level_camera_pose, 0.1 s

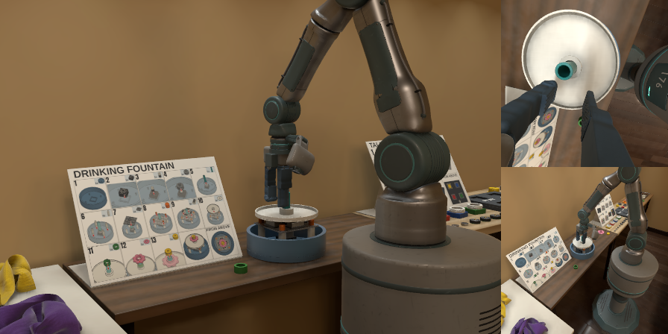R 83 314 1487, 0 100 0, 52 0 -85, 46. Base. Camera 470, 0 14 99, 100 1 0
R521579622500600500552500415046 B500500500

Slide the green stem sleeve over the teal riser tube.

R513580612499600500550501413046
